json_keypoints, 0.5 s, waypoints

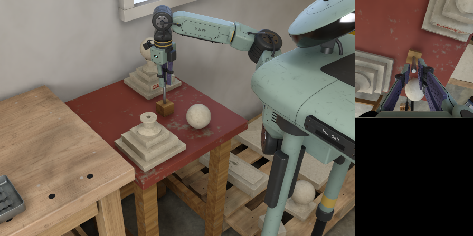R 736 71 142, 0 0 -100, 34 -94 0, 19. Base. Camera -304 741 889, 66 -46 -60, -58 -82 0
{"arm": {"points": [736.0, 70.6, 262.5, 729.4, 88.7, 142.5, 742.6, 52.4, 142.5]}, "base": [0.0, 0.0, 0.000]}

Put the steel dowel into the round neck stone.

{"arm": {"points": [735.9, 70.4, 259.5, 732.6, 80.0, 139.5, 739.4, 61.2, 139.5]}, "base": [-0.1, 0.0, 0.000]}
